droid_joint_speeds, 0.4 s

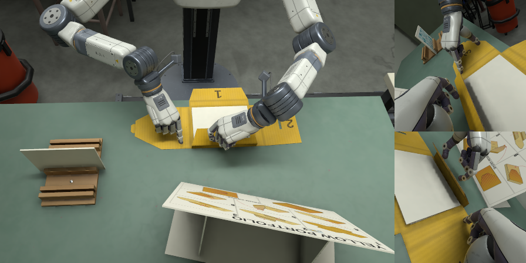R joints 62 46 -65 107 58 -66 25, 566 -140 10, 0 -1 -100, 84 54 0, 75, tips 14 -14 122, 15 108 123, 6 44 74, -10 40 67, -21 39 60. L joints 70 15 -54 61 87 -82 -51, 636 28 46, 0 0 -100, -3 100 0, 42, tips 21 -8 117, 15 -85 118, 6 -43 74, -10 -40 66, -21 -39 60. Torso joints 565. Camera 1067 -108 832, -50 5 -86, 5 100 3

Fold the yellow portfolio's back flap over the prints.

[0.00, 0.00, 0.00, 0.00, 0.00, 0.00, 0.00, 0.36, 0.002, -0.003, -0.001, 0.000, 0.000, 0.000, 0.000, 0.000, 0.000, 0.000, 0.000, 0.000, 0.000, 0.000, 0.000, -0.16, 0.33, 0.04, 0.87, -0.13, 0.20, 0.77, 0.65, -0.014, -0.016, -0.002, 0.001, 0.015, -0.002, 0.000, 0.000, -0.006, 0.000, 0.000, -0.005, 0.000, 0.000, -0.006, 0.001]
